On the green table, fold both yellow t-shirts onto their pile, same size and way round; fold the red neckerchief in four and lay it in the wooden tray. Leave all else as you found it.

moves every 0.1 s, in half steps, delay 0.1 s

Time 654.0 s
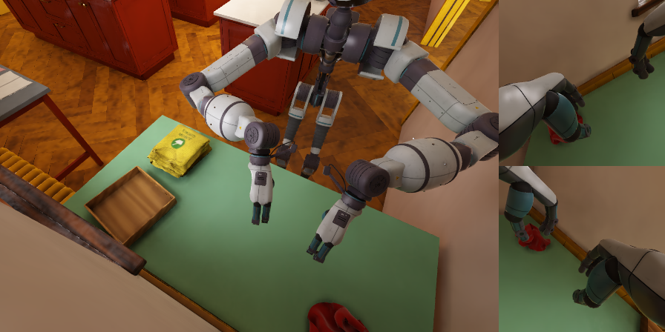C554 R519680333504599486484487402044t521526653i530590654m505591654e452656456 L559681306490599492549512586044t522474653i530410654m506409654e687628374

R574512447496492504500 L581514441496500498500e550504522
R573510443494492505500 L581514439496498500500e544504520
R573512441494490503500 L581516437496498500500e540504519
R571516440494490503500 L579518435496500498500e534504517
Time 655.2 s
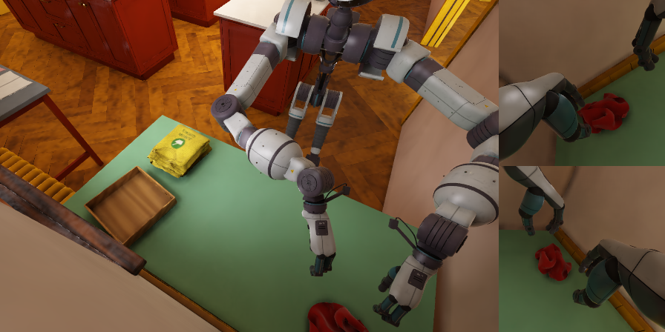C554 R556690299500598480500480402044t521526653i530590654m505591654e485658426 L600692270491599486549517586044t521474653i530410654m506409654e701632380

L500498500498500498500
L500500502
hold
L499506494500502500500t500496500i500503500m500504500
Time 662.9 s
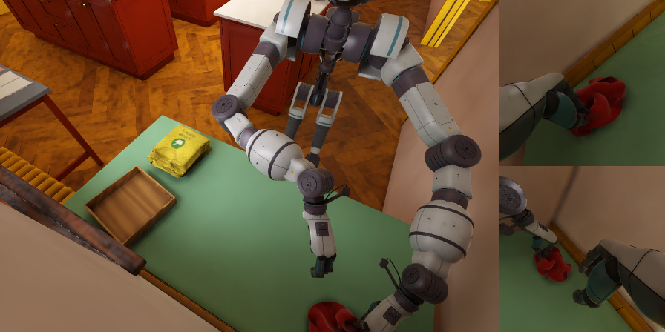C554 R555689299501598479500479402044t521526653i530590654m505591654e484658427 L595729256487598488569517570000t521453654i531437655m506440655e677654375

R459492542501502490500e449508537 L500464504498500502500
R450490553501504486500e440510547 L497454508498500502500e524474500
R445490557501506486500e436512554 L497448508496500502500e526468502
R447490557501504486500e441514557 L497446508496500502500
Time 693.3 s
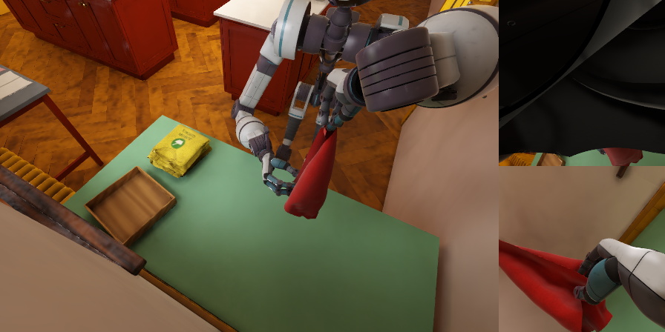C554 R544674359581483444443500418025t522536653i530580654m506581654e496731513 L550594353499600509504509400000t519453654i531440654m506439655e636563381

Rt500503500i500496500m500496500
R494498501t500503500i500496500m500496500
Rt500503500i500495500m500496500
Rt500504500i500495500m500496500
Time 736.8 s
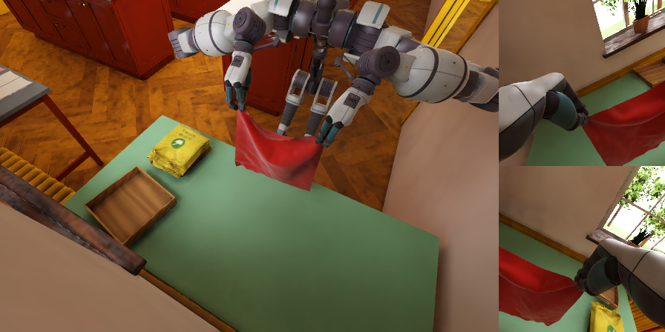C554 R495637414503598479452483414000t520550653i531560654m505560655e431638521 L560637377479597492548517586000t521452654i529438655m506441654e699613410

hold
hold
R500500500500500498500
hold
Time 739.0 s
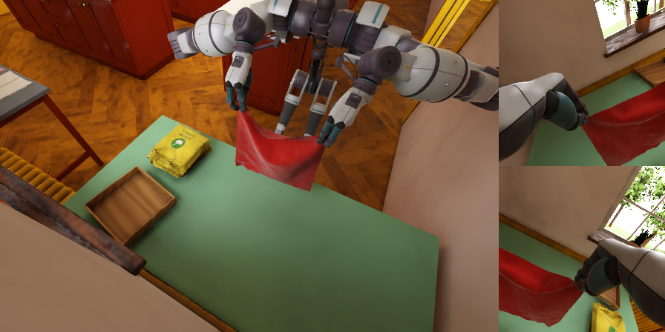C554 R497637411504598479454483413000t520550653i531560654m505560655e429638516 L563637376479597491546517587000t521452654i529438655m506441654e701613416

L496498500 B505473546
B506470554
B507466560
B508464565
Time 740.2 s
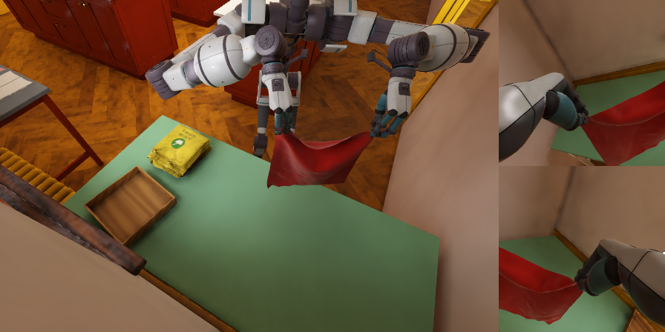C554 R534637385514598484501483401000t519550653i531560654m505560655e425638444 L609637386486597482499517598000t521452654i529438655m506441654e712613487

B504481534
B503487524
R502498500 B501492513
hold
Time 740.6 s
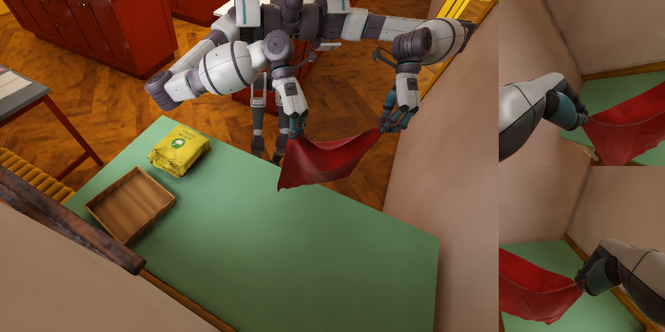C554 R541637383516597484510482402000t519550653i531560654m505560655e427638434 L616637390488597481490518598000t521452654i529438655m506441654e710613497

L502500502
hold
hold
hold
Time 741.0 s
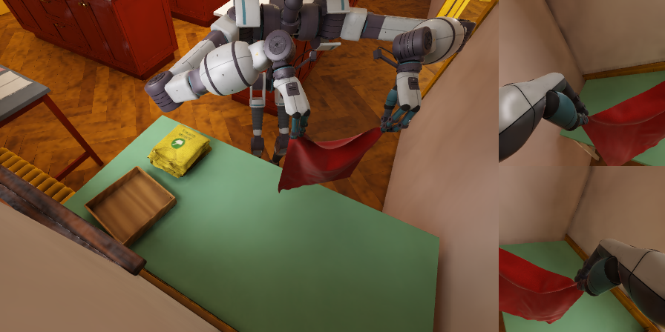C554 R542637383516597484510482402000t519550653i531560654m505561655e427638434 L617637390488597481490517598000t521452654i529438655m506441654e710613498

hold
hold
hold
hold
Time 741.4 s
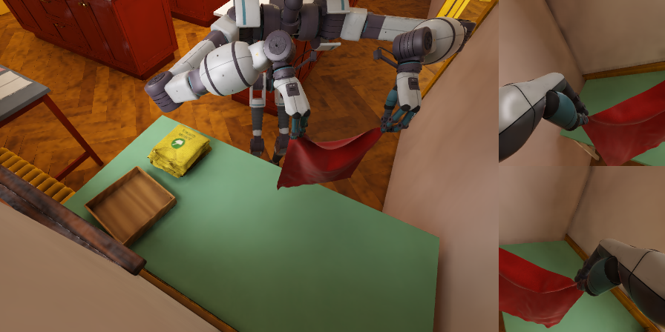C554 R541637383516597484510482402000t519550653i531560654m505561655e427638434 L616637390488598481490517598000t521452654i529438655m506441654e710613498

hold
hold
hold
hold
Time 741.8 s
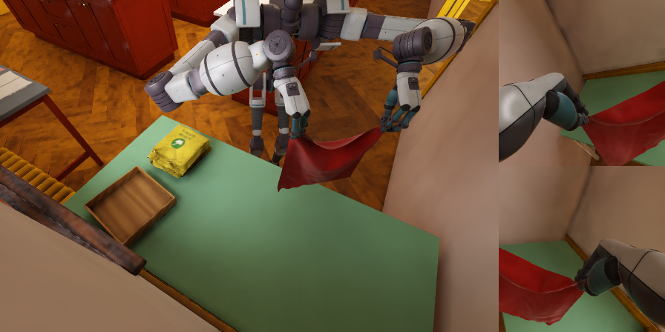C554 R541637383516597484510482402000t519550653i531560654m505561655e427638434 L616637390488597481490517598000t521452654i529438655m506441654e710613498

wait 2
R495500492500496500500 L496502502500498500500
R492502483500492502500 L494502503502496502500
R485504471502488502500 L488504505502492502500
R483504465502486502500 L484502505504490502500
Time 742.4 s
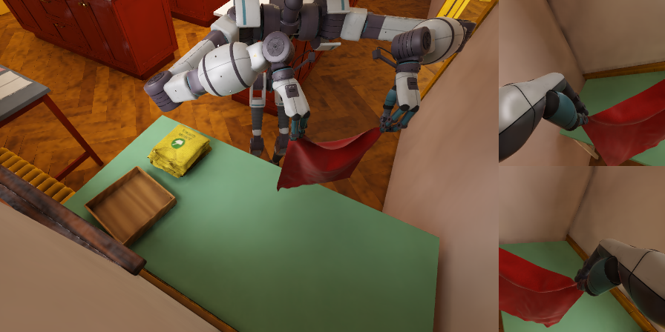C554 R540637380515598485515483403000t519550653i531560654m505561655e426639435 L616637391487598482487516598000t521452654i529438655m506441654e709613497

R480504460502484502500 L481504508504488502500
R483504461502482502500 L481504508504488502500
R486504459502484502500 L481506508504488502500
R489504461502484502500 L480504506504488502500
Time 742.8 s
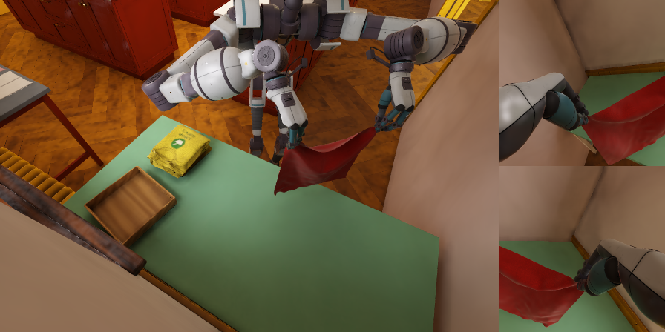C554 R537638372515598489526485405000t518550653i531560654m505561655e423640437 L612638393487598483479514597000t521452654i529438655m506441654e708612492

R489504461502484502500 L478504506504488502500
R487506461502482502500 L478504506504488502500
R489504461502482502500 L476504506504488502500
R491504461502484502500 L476504506504488502500
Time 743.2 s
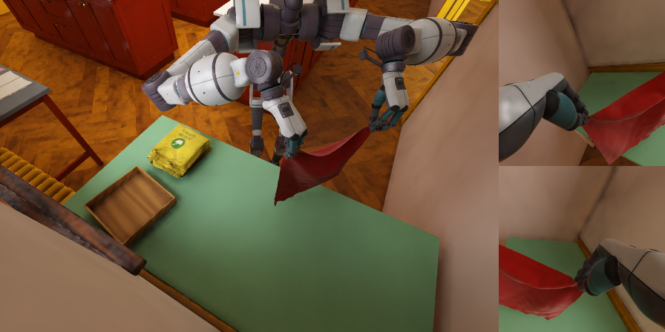C554 R535639364515599493537488408000t518550653i531560654m505561655e423640437 L607639394487598485471511595000t521452654i529438655m506441654e705611487

R491504463502484502500e502496498 L476504506504488502500
R493504462502484502500 L476506506504488502500
R493504462502482502500 L476504506504488504500
R493504462502482502500 L475506508504490504500e480486474
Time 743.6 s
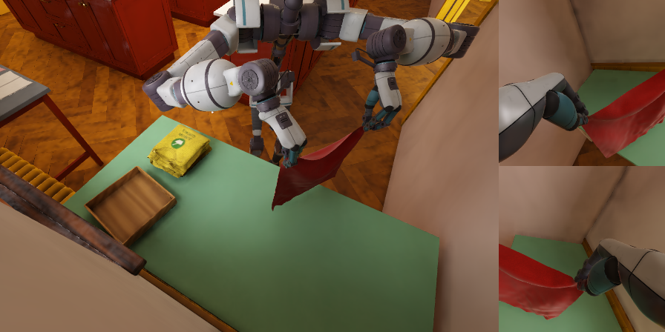C554 R533640357514599497548490413000t518550653i531559654m505561655e425640436 L603640395487598487463508592000t521452654i529438655m506441654e701610481

R493506462502482502500 L477504508504488502500e482486474
R495504464500484502500 L474504506504488502500
R497506464500482502500 L472506506506488503500
R497506464500482502500 L470506505506488503500
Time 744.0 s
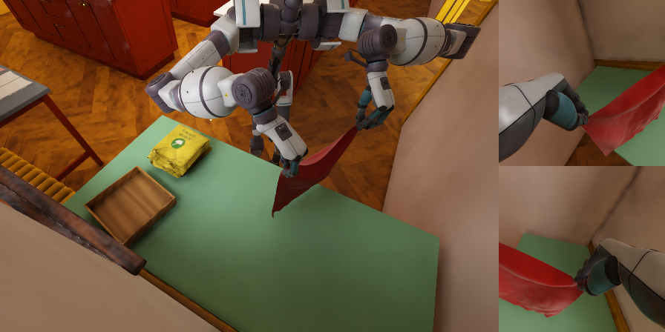C554 R532641350513599500559492419000t518550653i531559654m505561655e428640434 L597641397485598488455504589000t521452654i529438655m506441654e697608476

R499504462500480504500 L470506505504488504500
R501506464500482504500 L470506505504488504500
R503504464500480504500 L468506505505488506500
R503504464500482504500 L468506503504486504500
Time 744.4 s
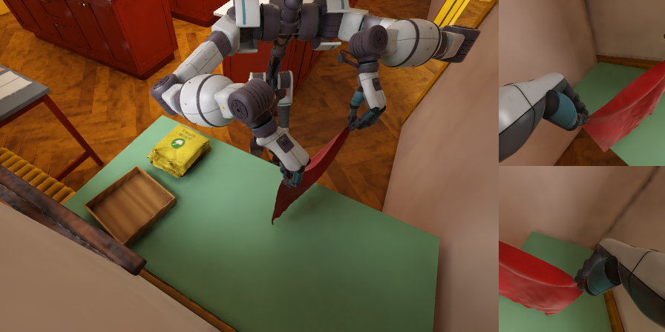C554 R532642343510599502569494428000t518550653i531559654m505561655e434639430 L591642398483598490448500585000t521452654i529438655m506441654e693608469

R505502463500480504500 L466506503504486504500e473492466
R507506463500480504500 L464504501504488504500e469486467
R507506463500480504500 L464504501504488504500
R509504463500482504500 L464504501504488504500
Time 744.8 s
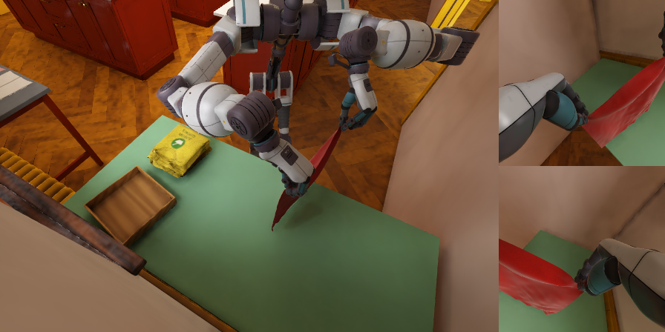C554 R533643336507600504579497438000t518550653i531559654m505561655e441637426 L584643398482598491440496580000t521452654i529438655m506441654e686606462

R511504463500482504500 L462506503505488506500
R511506465500482504500 L464506503504488504500e469480473
R510504471500484504500 L468506503502490504500e472468480
R506502479500488502500 L476500500502492502500e481468488
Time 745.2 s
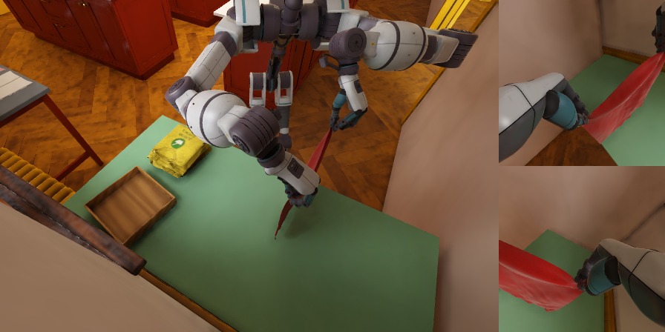C554 R535644329504600506586499448000t518550653i531559654m505562655e450635421 L577644399480598492434492575000t521452654i529438655m506441654e680602457

R503500490 Le492484495
L496498500
L500502502
hold
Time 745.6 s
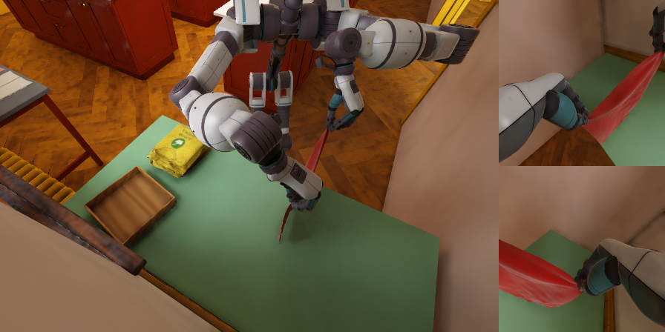C554 R535645328504600506587499451000t518550653i531559654m505562655e452634420 L576645399479598493433491574000t521452654i529438655m506441654e679600456

hold
hold
hold
hold
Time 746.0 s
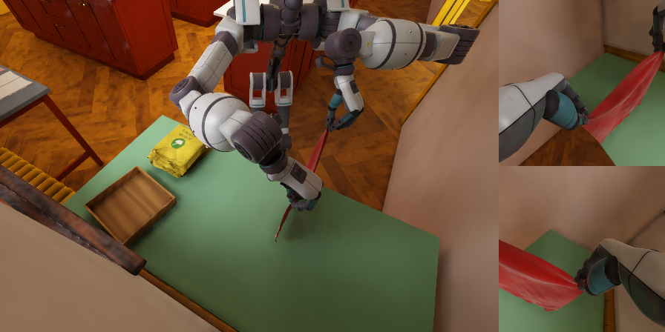C554 R535645327504600506587499450000t518550653i531559654m505562655e452634420 L576645399479598492433491574000t521452654i529438655m506441654e679601456

hold
hold
hold
hold
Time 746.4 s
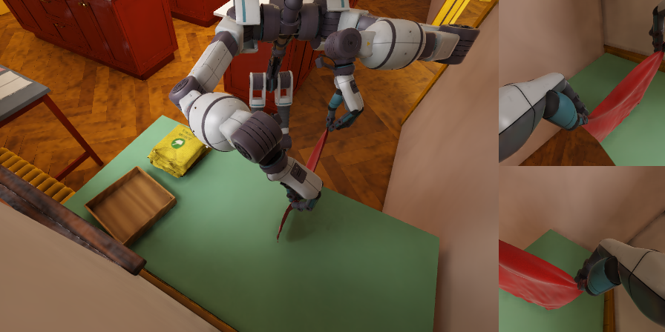C554 R535644327504600506587499450000t518550653i531559654m505562655e452634420 L576645399479598492433491574000t521452654i529438655m506441654e679601456

hold
hold
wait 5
R494502501 L494502503
R488506501500498502500 L490506503
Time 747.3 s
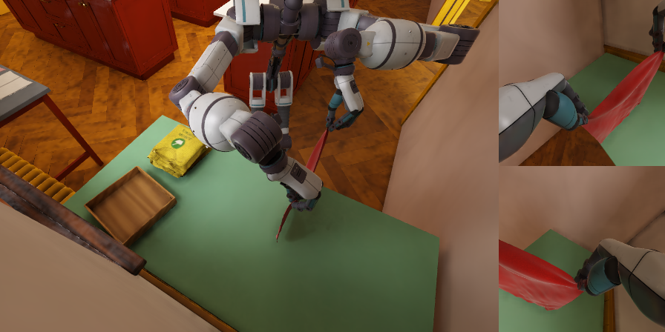C554 R535645327504600506587499450000t518550653i531559654m505562655e452634421 L575645399479598492433491574000t521452654i529438655m506441654e678601456

R480512504 L482512506
R474516506 L477516508500498500500
R473516508 L473516510e483484487
R473514508e473506512 L473514510e481466494
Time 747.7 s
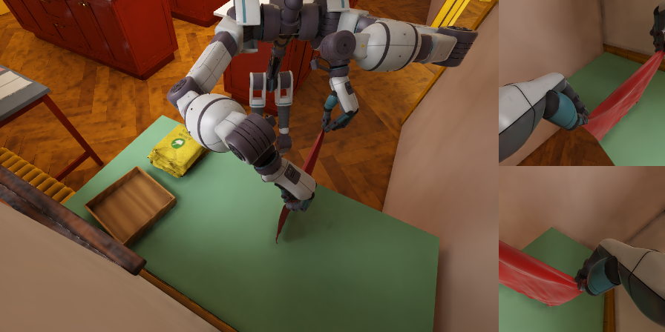C554 R530647328503600506587500451000t518550653i531559654m505562655e449636422 L571648400479597492432491573000t521452654i529438655m506441654e675600453

R473514510502500500500 L473510510e481468492
R473512512 L475512514500500502500
R473516514 L473514514
R473512512 L473512512
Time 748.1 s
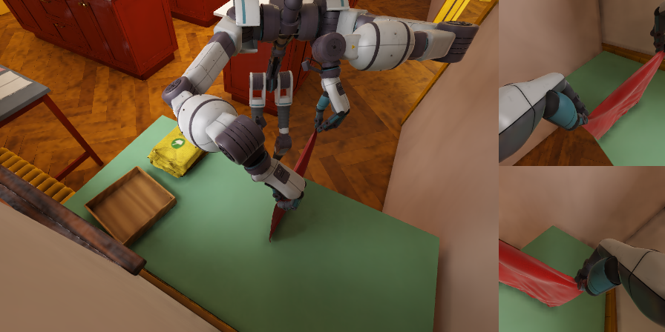C554 R525650331503600507587500451000t518550653i531559654m505562655e443638425 L566650403478597492432491573000t521452654i529438655m506441654e672597451

R473510512 L471510513
R471510515 L473512514
R471510517 L473510516
R473510516 L473510516502500500500e479492486
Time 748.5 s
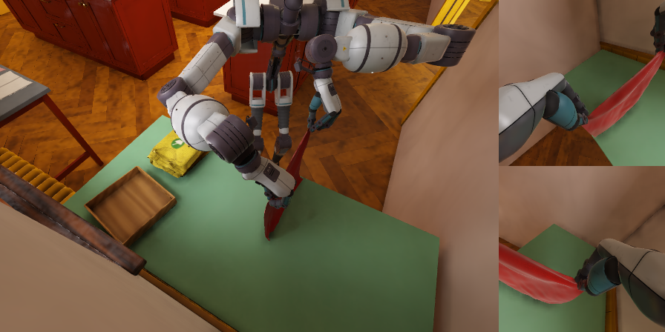C554 R519652334503600507587500451000t518550653i531559654m505562655e438640428 L560652406478597492433491573000t521452654i529438655m506441654e667598447

R473510514 L473510514e477474490
R473510514 L471510513502500502500e475462494
R473512514500500502500 L473512514e475474492
R473514514 L473512514e477490488
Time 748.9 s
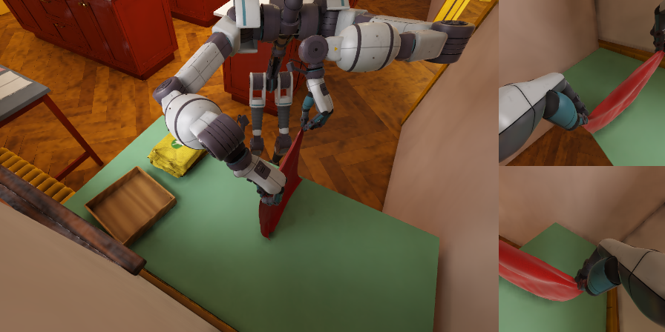C554 R514654337503600506587501451000t518550653i531559654m505562655e433641431 L555654408478597493433490573000t521452654i529438655m506441654e662592446

R475516514502500502500 L475516516
R475512514502500502500 L475512512
R473514514502500504500 L475514514502500502500
R475518514 L473516514
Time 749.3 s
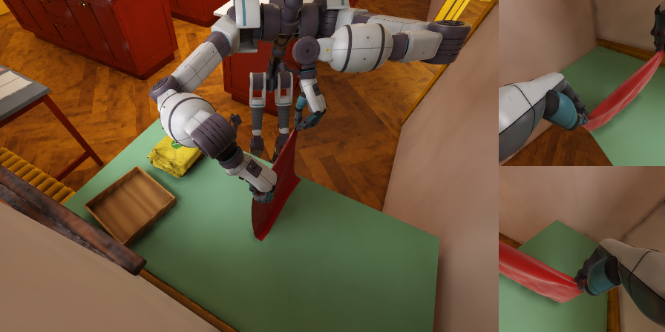C554 R509657340501600507587503451000t518550653i531559654m505562655e429643434 L550657412477597494433489573000t521452654i529438655m506441654e658593442

R475514512 L475514514
R475516514502500502500 L475516514
R475516514 L475516514
R475518514 L475518514502500502500
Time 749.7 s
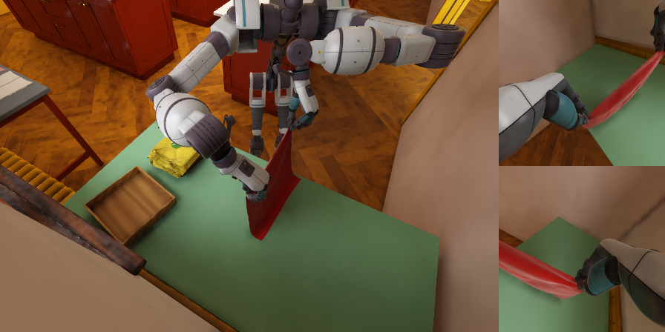C554 R504660343500600508587504451000t518550653i531559654m505562655e425644437 L545660414477597494433488573000t521452654i529438655m506441654e653595439

R477518514 L475518514
R477518512500498502500 L477518512e475500488
R477518512e477502516 L477518514e473500488
R475520514502500502500 L477520514
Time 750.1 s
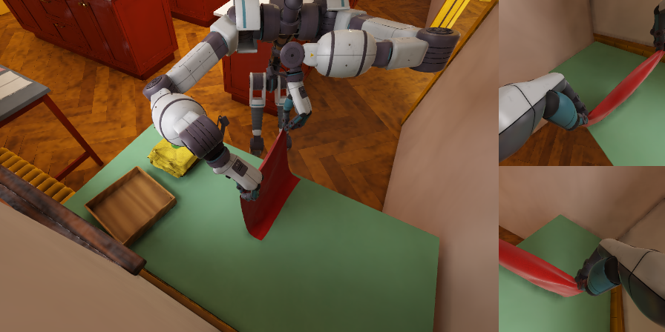C554 R499664345499600508587505451000t518550653i531559654m505562655e421646440 L540664417476597495433487573000t521452654i529438655m506441654e648596437

R477518514 L477520514
R477520512 L477520512502500502500
R479522510 L479522512
R481522510 L481522510
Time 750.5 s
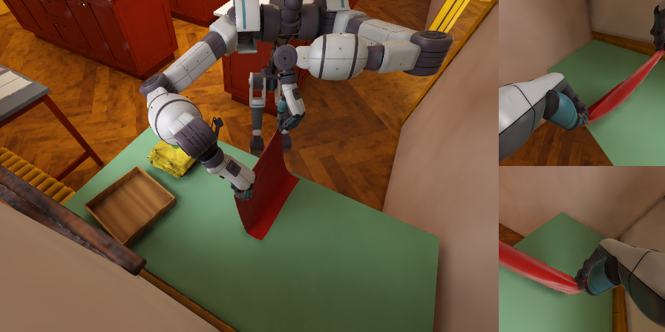C554 R494668348499600509587505451000t518550653i531559654m505562655e416647444 L535668420475597496433486573000t521452654i529438655m506441654e643598434

R481522512500500502500 L479522512
R479524512 L479522512
R479524512 L481524512
R481524512 L481524510
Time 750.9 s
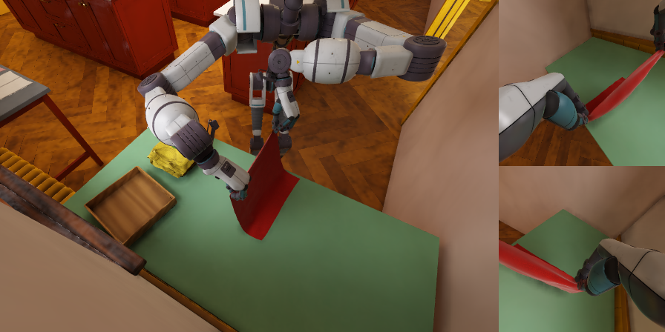C554 R490673350498600509587506451000t518550653i531559654m505562655e413649447 L531673422475597496433486573000t521452654i529438655m506441654e638601432

R481526510 L483526510502500502500
R483526510502500502500 L483526510e479514492
R485526509 L483526510e479510492
R485526509 L483526510
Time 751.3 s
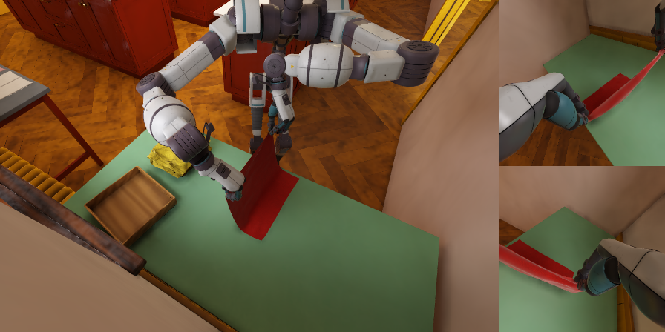C554 R487678352497599510587507451000t518550653i531559654m505562655e411651451 L528678424475597496433485573000t521452654i529438655m506441654e634604430

R483528510 L485528509
R485528507500500502500 L485528509
R487528507 L487528507502500502500
R489528507500498502500 L486528505
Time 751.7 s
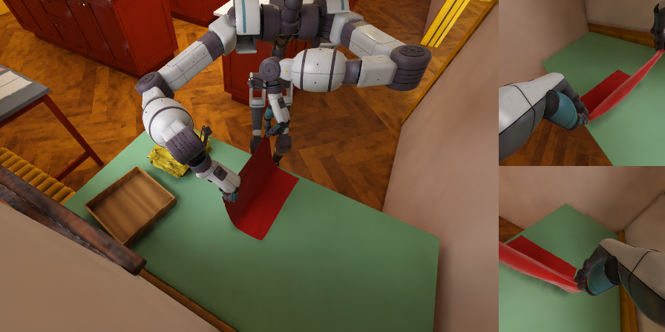C554 R484683354496599510587508451000t518550653i531559654m505562655e409652453 L525683426474597497433485573000t521452654i529438655m506441654e630608428

R489530507502498502500 L488530505
R488528505502500502500 L489530507
R488530505 L489530507e486514495
R488530505500500504500 L491530507e488512495
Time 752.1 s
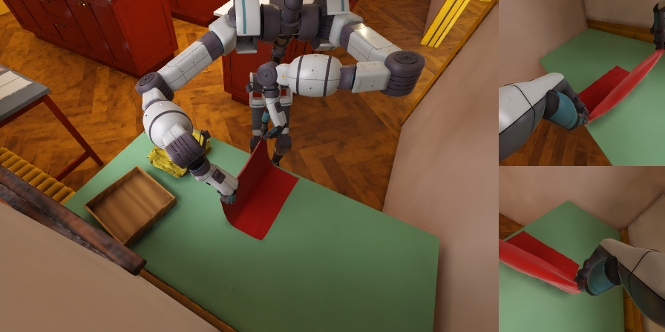C554 R481689355496599511587509451000t518550653i531559654m505562655e408654455 L522689427474596498433484573000t521452654i529438655m506441654e627612427

R490524505 L492524505502498502500
R494520505 L494520505
R498508502
hold
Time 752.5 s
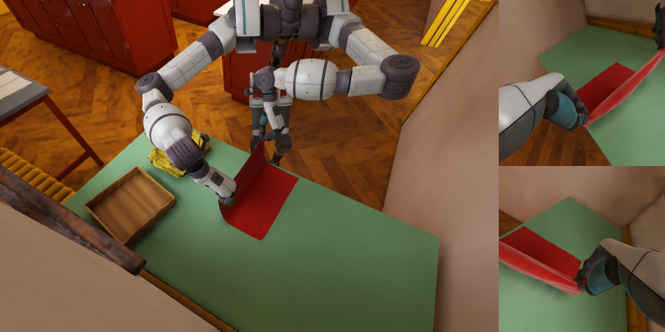C554 R480693356494599511587511451000t518550653i531559654m505562655e407655457 L521693428473596498433483572000t521452654i529438655m506441654e626614426

L500500500
hold
hold
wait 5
R506502495502500502500 L506500497
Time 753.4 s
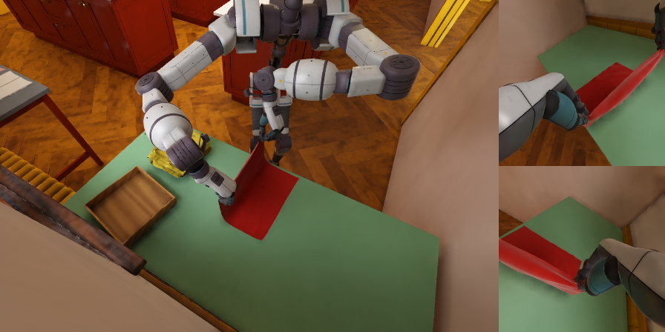C554 R480693356494599511587511451000t518550653i531559654m505562655e407655457 L521693428473596498433483572000t521452654i529438655m506441654e626614426

R513502493 L513502493502502502500
R523502488502500504500e518494478 L523504488
R527502486503500506500 L531504483504500504500
R531502483503500508500 L531504483505500506500
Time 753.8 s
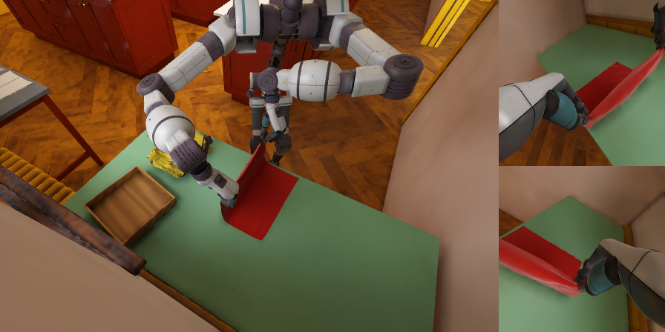C554 R483693354492599513586514452000t518550653i531559654m505562655e410654453 L525694426472596500434481572000t521452654i529438655m506441654e632615428

R531508485503500508500 L531506483505500506500
R531506483503500506500 L529508483504500504500
R527508484503500506500 L529508483504500504500
R527510484503500506500 L529510483504500504500e541502514
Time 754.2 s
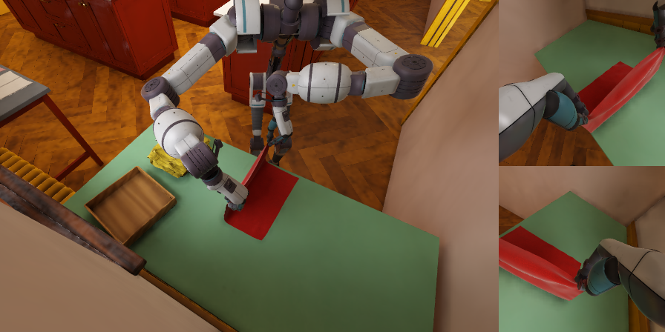C554 R489695351487598515586519452000t518550653i531559654m505562655e416655447 L530695422469595503434476572000t521452654i529438655m506441654e641617431

R529510485503500506500 L529510485504500504500
R527508484503500506500 L527508486505500506500
R525510486503500506500 L527510486505500506500
R525512486503500506500 L527512484504498504500
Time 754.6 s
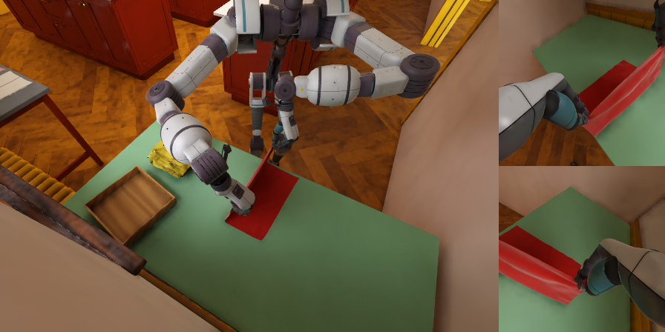C554 R494697348484597517585523452000t518550653i531559654m505562655e422655442 L536697420466594506435472571000t521452654i529438655m506441654e649618434

R527516486503500506500 L527514484504496504500
R525516484503500506500 L525514484505496506500
R525518486503500506500 L527518486505496506500
R525518486503500506500 L527520486504496504500
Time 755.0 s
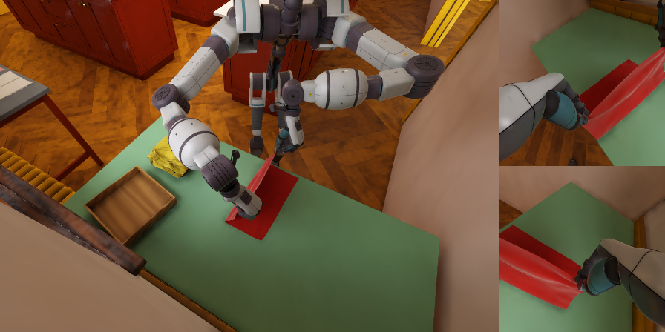C554 R499700345480596520584527453000t518550653i531559654m505562655e428656438 L541700417463592508435468569000t521452654i529438655m506441654e656621437

R525520486503500506500 L525520486504496504500e529508515
R523520486503500506500 L523520484504496504500e525508514
R523522486503500506500 L523520486505496506500e525510516
R521524488503500506500 L523524488504496504500
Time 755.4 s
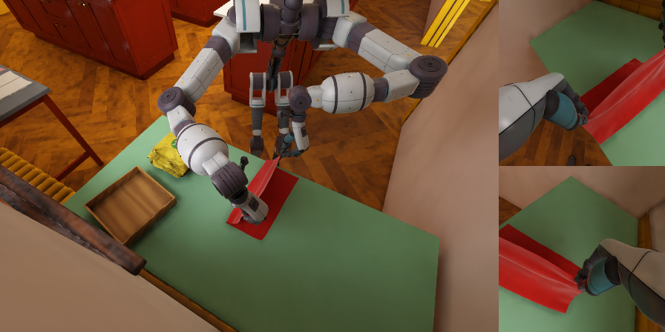C554 R504704343476595522583531453000t518551653i531559654m505562655e434656434 L545704414460591510434464566000t521452654i529438655m506441654e661623440

R521522488503500506500 L523522486505496506500
R521520488503500506500 L523524486505496506500
R521522488503500508500 L523524488505496506500
R519522488503500508500 L521522488505496506500
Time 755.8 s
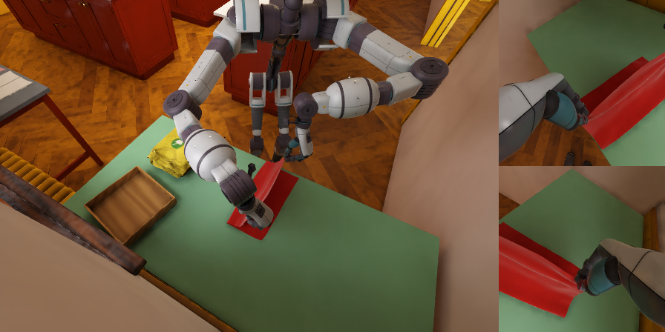C554 R508709340473593524581536454000t518551653i531559654m505562655e441657431 L550709411457589512434459563000t521452654i529438655m506441654e666627443

R517524488503502506500 L521524488505496506500
R517528490503502506500e529498485 L521526490505496506500
R517528490503500506500 L521526490504496504500
R515526491503500508500 L519526488505496506500
